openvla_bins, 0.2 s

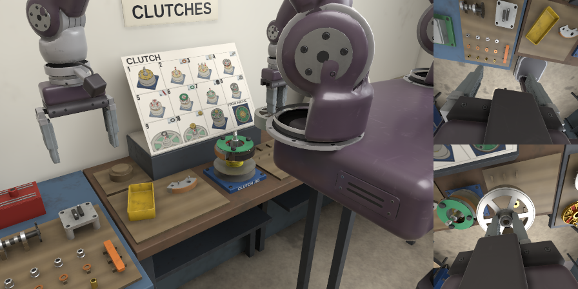R 183 -115 997, 1 90 44, 82 -26 52, 30. L -241 4 590, 1 90 44, 82 -26 51, 94. Base. Camera 532, -1 -90 -44

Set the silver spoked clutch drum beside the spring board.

145 135 145 128 128 128 1 128 128 128 128 128 128 255 128 128 128
